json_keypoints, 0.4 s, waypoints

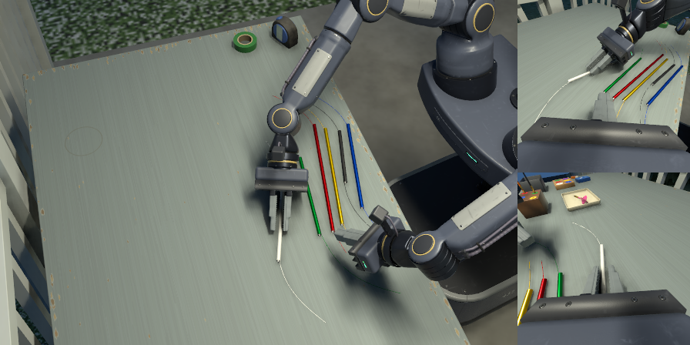R 706 64 15, 43 73 -53, 86 -51 0, 16. L 620 170 69, 31 -76 -57, -93 -38 0, 0. Camera 1057 714 1196, -25 -54 -80, -90 44 -2
{"right": {"points": [654.3, -24.0, 78.9, 690.0, 72.7, 14.9, 721.0, 54.6, 14.8]}, "left": {"points": [582.8, 261.4, 137.3, 610.8, 166.5, 68.6, 629.3, 174.1, 68.6]}}

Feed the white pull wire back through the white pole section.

{"right": {"points": [653.9, -23.7, 78.0, 692.2, 71.5, 13.9, 718.1, 56.3, 13.9]}, "left": {"points": [583.1, 261.6, 137.0, 609.6, 166.1, 68.3, 631.1, 174.9, 68.3]}}
